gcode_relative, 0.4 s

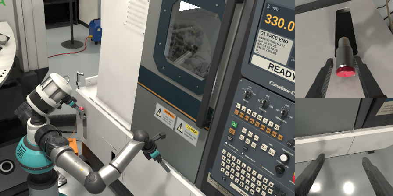R 418 -478 901, 55 -15 -82, -25 -97 1, 80. L 521 525 616, 61 -9 -78, 14 99 -1, 46. Camera -463 -1318 1965, 57 65 -50, 78 -62 8

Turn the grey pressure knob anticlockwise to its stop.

T2 G91 G1 X0.0 Y0.1 Z0.0 A-0.1 B0.0 C-0.2 S5.4
